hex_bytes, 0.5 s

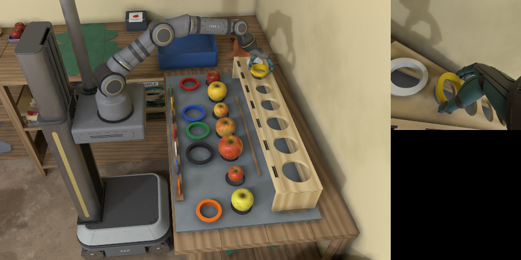R 277 873 1261, 1 100 -1, 97 -1 -24, 72, tips 13 -4 104, 18 81 106, 3 81 105. Base. Camera 1028, 0 70 71, 100 0 0

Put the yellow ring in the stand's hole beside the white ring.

7FF80180D8008008004A58008008007F77F1805800800800800800800
